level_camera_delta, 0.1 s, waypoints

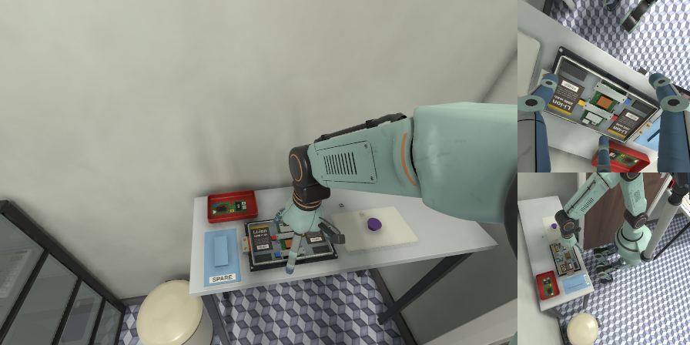R 100 530 319, 0 100 -1, -99 0 -16, 142, tips 0 -80 147, 69 40 147, -69 40 148. Base. Camera 1390, 0 68 73, 100 0 0

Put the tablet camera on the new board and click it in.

R500500500500500499500t500498499i502501499m498501499 B500500500
